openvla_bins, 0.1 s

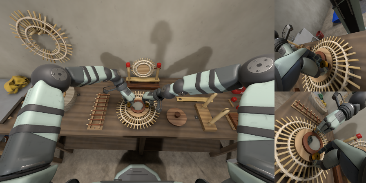R 61 78 670, 1 64 77, -82 -44 37, 10, tips 11 22 104, 13 53 105, 5 38 53, -8 35 48. L -51 78 673, 0 64 77, -81 -45 37, 9, tips 13 -24 104, 13 -55 105, 5 -37 53, -9 -35 48. Base. Head 0 50. Camera 648, 0 -63 -77

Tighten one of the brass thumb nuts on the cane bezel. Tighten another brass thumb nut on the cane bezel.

128 128 128 128 152 157 0 128 128 128 128 128 128 128 128 128 128 128 128 128 129 129 128 151 155 0 128 128 128 128 128 128 128 128 128 128 128 128 128 128 128 128 128
